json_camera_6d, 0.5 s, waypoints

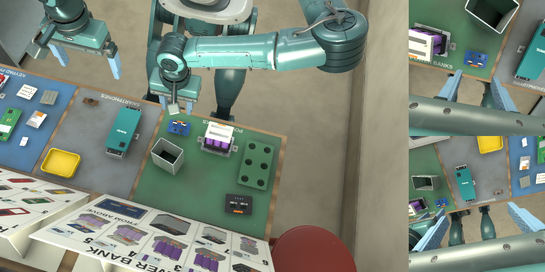R -242 -149 692, -4 44 90, -97 -25 8, 110. L -70 -74 831, -5 44 90, -97 -22 6, 54. Base. Camera 815, 4 -44 -90
{"right": {"position": [-0.242, -0.149, 0.692], "rotation": [-0.257, 0.863, -0.435, -0.966, -0.246, 0.083], "gripper": 0.110}, "left": {"position": [-0.070, -0.074, 0.831], "rotation": [-0.221, 0.872, -0.437, -0.974, -0.218, 0.058], "gripper": 0.054}, "base": [0.000, 0.000, 0.000]}

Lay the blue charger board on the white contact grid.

{"right": {"position": [-0.241, -0.149, 0.692], "rotation": [-0.257, 0.863, -0.436, -0.966, -0.246, 0.082], "gripper": 0.110}, "left": {"position": [-0.067, -0.038, 0.898], "rotation": [-0.221, 0.872, -0.437, -0.974, -0.219, 0.057], "gripper": 0.054}, "base": [0.000, 0.000, 0.000]}
